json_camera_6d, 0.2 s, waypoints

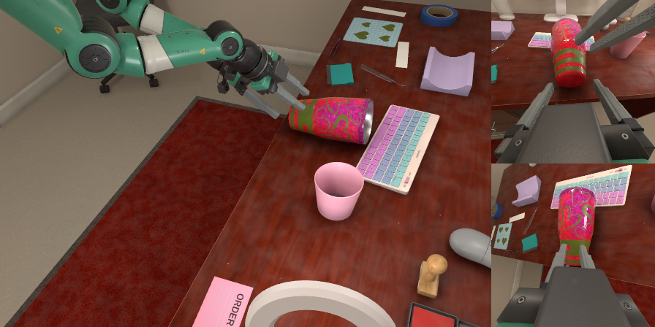R 127 -148 920, 69 35 63, -29 93 -21, 26. L 89 -146 1000, 78 62 -2, -46 56 -69, 80. Base. Camera 675, -7 -70 -71
{"right": {"position": [0.127, -0.148, 0.920], "rotation": [0.661, 0.034, -0.749, -0.287, 0.935, -0.210], "gripper": 0.026}, "left": {"position": [0.089, -0.146, 1.000], "rotation": [0.422, -0.548, -0.722, -0.461, 0.556, -0.691], "gripper": 0.080}, "base": [0.000, 0.000, 0.000]}

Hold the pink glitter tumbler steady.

{"right": {"position": [0.134, -0.145, 0.930], "rotation": [0.714, -0.007, -0.700, -0.343, 0.868, -0.359], "gripper": 0.026}, "left": {"position": [0.110, -0.128, 1.001], "rotation": [0.424, -0.553, -0.717, -0.448, 0.560, -0.697], "gripper": 0.080}, "base": [0.000, 0.000, 0.000]}
